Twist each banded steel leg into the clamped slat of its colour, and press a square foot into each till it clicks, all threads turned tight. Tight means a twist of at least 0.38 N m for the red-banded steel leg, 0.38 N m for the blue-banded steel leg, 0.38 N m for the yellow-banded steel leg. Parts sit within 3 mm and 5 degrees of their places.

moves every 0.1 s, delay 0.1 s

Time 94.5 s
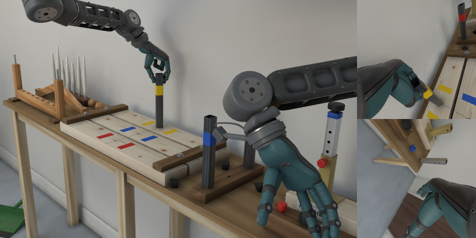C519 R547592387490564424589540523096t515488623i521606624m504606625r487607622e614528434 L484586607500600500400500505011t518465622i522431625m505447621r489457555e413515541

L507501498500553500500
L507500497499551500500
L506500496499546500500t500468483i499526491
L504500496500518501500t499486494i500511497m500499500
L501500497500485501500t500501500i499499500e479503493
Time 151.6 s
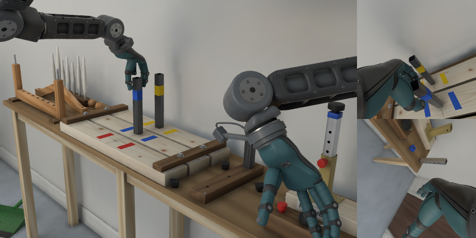C519 R547592387490564424589540523096t515488623i521606624m504606625r487607622e614528434 L466586589500600499458499409044t515483625i524424625m506424625r490460566e399530497

L500499497500441501500t500498500i500501500m500501500
L501499497500440501500t501488498i499506499m500506499r500500498e574533483
L502499496500442502500t500492500i500508500m500508500r499500500e565521500
L503499497500448502500t500489500i500512500m500512500r500500501e547511515
L503499498500461502500t499492501i500510501m500511501r500500501e527504522
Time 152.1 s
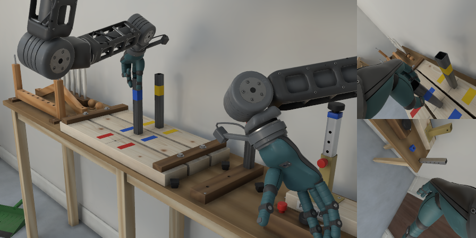C519 R547592387490564424589540523096t515488623i521606624m504606625r487607622e614528434 L465586587501600500559499419029t516474624i524430625m506430625r490460565e431545492

L501499499500480501500t500496500i500504500m500503500
Lt502482493i498508496m500509495r500500498
L501501498499499500500t505464482i497516493m499517490r500500497
Lt506457475i497522490m499521488r500500497
Lt506460477i497525490m500515492r500500497
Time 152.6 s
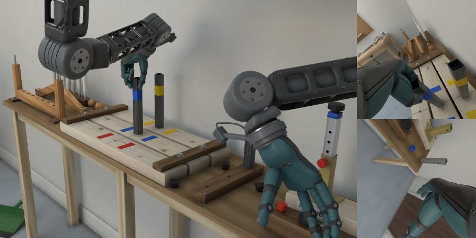C519 R547592387490564424589540523096t515488623i521606624m504606625r487607622e614528434 L466586587501600500578500438014t515466623i524433625m505442621r490460564e434545495

L499499502500507500500t506459477i496531488m500508498r500500497
L498499504500522500500t506460476i494532487m500502501r500500497e472495499
L497500505500537500500m500501502r500500497e453489498
L497501506500549500500t504459475r500499497e440481500
L498501507500557499500e433472507
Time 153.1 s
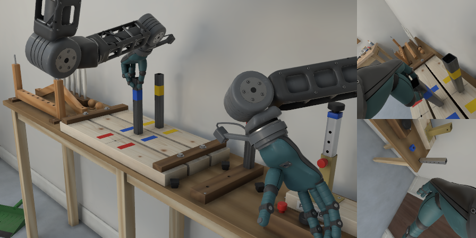C519 R547592387490564424589540522096t515488623i521606624m504606625r487607622e614528434 L465586587500600500550500414010t518466623i525432625m505450620r490460560e417541494

L500501507499560499500e433463517
L501501507499558499500r500499498e440456527
L503502506500555499500
L504502505500551498500t503458474m500499501
L504501504499545498500
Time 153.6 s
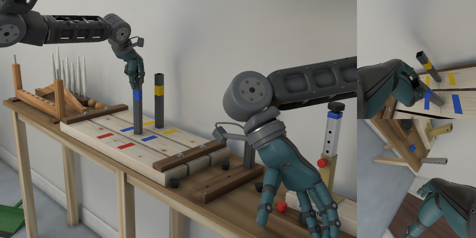C519 R547592387490564424589541523096t515488623i521606624m504606625r487607622e614528434 L465586589499600500452499412010t517466623i525433625m505450620r490458556e389519507

L505501504500540499500
L505501503500538499500
L505501503500538499500
L506501502499540499500
L506501501499541499500i494532486m501499501r500499499
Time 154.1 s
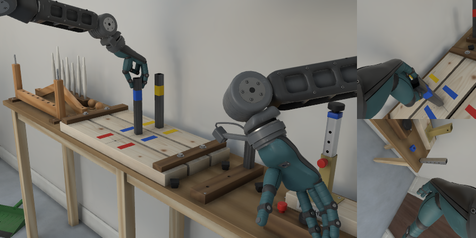C519 R547592387490564424589540523096t515488623i521606624m504606625r487607622e614528434 L466586590499600500406499466010t517465623i526432626m505449621r490458556e388510522

L507501500500546499500
L508501498500554500500
L508501497499558500500
L508501496499558500500t502459475i496534485m500498501
L506500495499550499500
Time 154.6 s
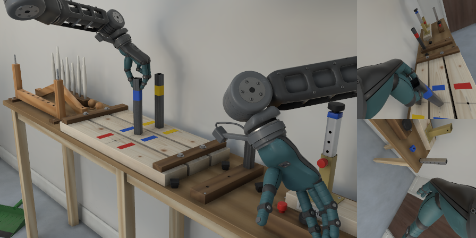C519 R547592387490564424589540523096t515488623i521606624m504606625r487607622e614528434 L467586591499600500415499553010t518465623i523432626m505449621r490457555e406514537

L505500494499539500500e526495522
L503500494500529500500e517493517
L502500494499524500500
L501500494499519500500t496458474m501496502
L500500494499515501500
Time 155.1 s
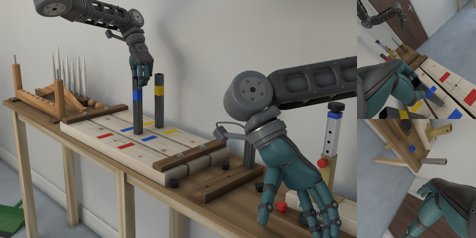C519 R547592387490564424589540523096t515488623i521606624m504606625r487607622e614528434 L469586591500600501458500591011t524466623i524432626m505450621r490457555e415512545

L499500493499510501500
Lt491457474m501495503
L498500494
Lt489457474
L499501498500500500500
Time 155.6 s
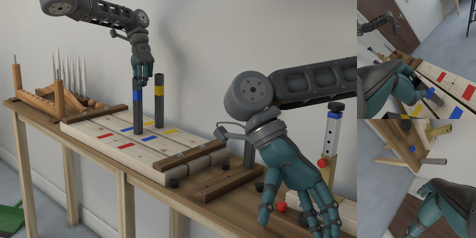C519 R547592387490564424589540523096t515488623i521606624m504606625r487607622e614528434 L470586590500600501465499594010t526467623i523432626m505450621r490457555e417512546

hold
hold
hold
hold
L500500499500500500500
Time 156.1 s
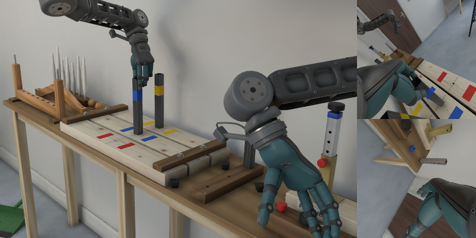C519 R547592387490564424589540523096t515488623i521606624m504606625r487607622e614528434 L470586591500600501463499593011t525466623i523431626m506450622r490457555e417512546

hold
Lt489458474m500497501
hold
L500500500500500500500
hold
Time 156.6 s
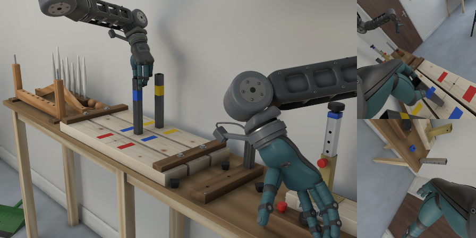C519 R547592387490564424589540523096t515488623i521606624m504606625r487607622e614528434 L469586591500600500460500592011t524466623i524431626m505449622r490457555e416512545

hold
hold
L500500496500504500500t494468485i497525491m501499501
L499498493500505501500t496490497i499508498m500499500
L499489493500505501500t500501500i500498500m500498500
L500477493t499502499i501496500m500495500
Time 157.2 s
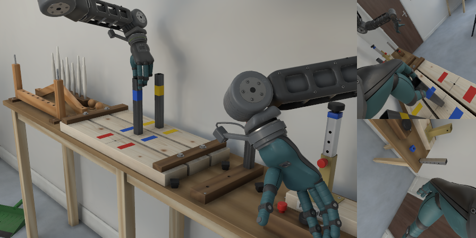C519 R547592387490564424589540523096t515488623i521606624m504606625r487607622e614528434 L470586590500600501461499592012t525468624i523432626m505450621r490457555e415512545

L506464488t499503499i501493500m500491501r500500501
L514461482500499500500t494514499i500484499m500476503r500502505
L522470478501493498500t491513500i500491500m501473503r500503506
L526483478501487496500t493511501i500497500m501482503r500503507
L526493480502484495500t496503501r500501506
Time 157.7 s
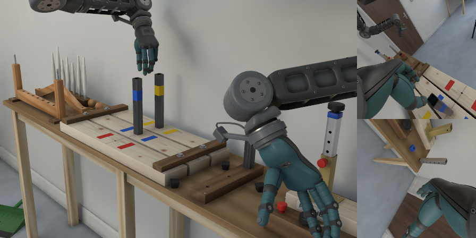C519 R547592387490564424589540523096t515488623i521606624m504606625r487607622e614528434 L477570582501600502457499590048t518484624i523418626m505424624r490459560e408510542

L525498482502482495500i500503500
L524500483502482495500t499499500
L524500484503482494500t499499500r500500501
L524500484503482494500e488503487
L524500483503482495500
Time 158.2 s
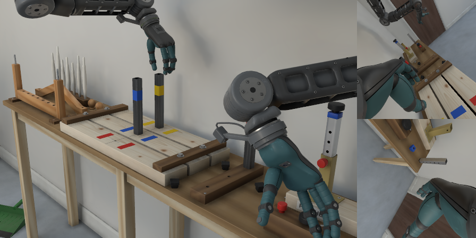C519 R547592387490564424589540523096t515488623i521606624m504606625r487607622e614528434 L490569573509599509430500571048t516485624i524422626m506421625r490460565e402513535

L524500483502482495500
L525500482502482494500
L525500482501483495500
L526500482500483495500
L527500482500482495500
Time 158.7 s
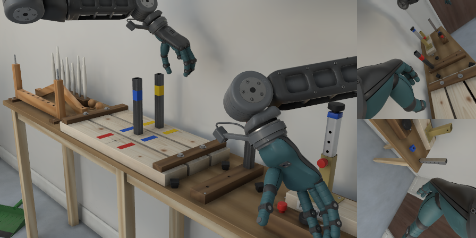C519 R547592387490564424589540523096t515488623i521606624m504606625r487607622e614528434 L504568564514598515411505544048t515485624i524422626m506421625r490460566e399517528

L527501481499482495500
L527500480497482495500
L528500480496482496500
L528501480495482498500
L528501480495482499500t500501500i500499500
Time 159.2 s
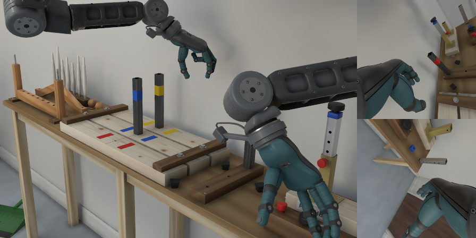C519 R547592387490564424589540523096t515488623i521606624m504606625r487607622e614528434 L519569554516597516402514512048t515485624i524422626m506421625r490460566e405527520

L528501480496482500500
L528501480496482500500m500499500
L529501481495482501500
L528501482495482502500t500501500i500499500
L528501482496482503500m500499500
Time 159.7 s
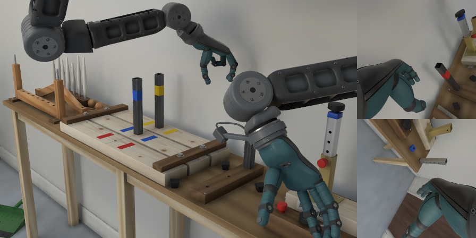C519 R547592387490564424589540523096t515488623i521606624m504606625r487607622e614528434 L534570544511599511404513477049t515485624i524421626m506421625r490460566e422540507

L528501481496483503500t500502500i500499500m500499500
L528502481495483503500
L527502482495483503500i500499500m500499500e536507487
L526502482496483503500e534504491
L524501485497484503500
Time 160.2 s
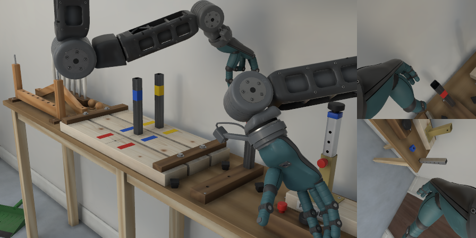C519 R547592387490564424589540523096t515488623i521606624m504606625r487607622e614528434 L548571534503600504416505446052t515487624i524420626m506420625r490460566e443546497

L519501487497488502500
L513501491498492501500
L506501496499496501500
hold
hold
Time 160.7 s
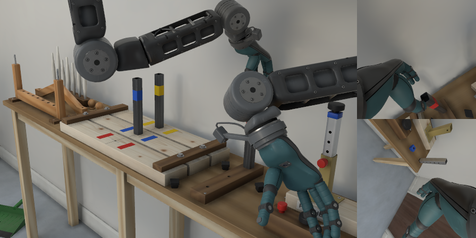C519 R547592387490564424589540523096t515488623i521606624m504606625r487607622e614528434 L556572528499600500426499433053t515487624i524419626m506419625r490460566e452546492

hold
L498510501500499499500t500499500i500501500m500501500
L496522502i500500499
L495530501500499500500t500494500i500503500m500503500
L497531501t500496500i500504500m500504500
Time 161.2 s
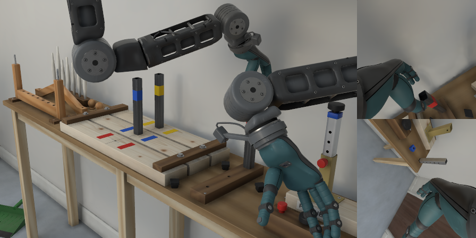C519 R547592387490564424589540523096t515488623i521606624m504606625r487607622e614528434 L555578529500600500427500432051t515486624i524420625m506420625r490460566e450546491

L499528501t500494499i500503500m500503499
L499522500t500499500i500502500m500502500
L500512500
hold
hold
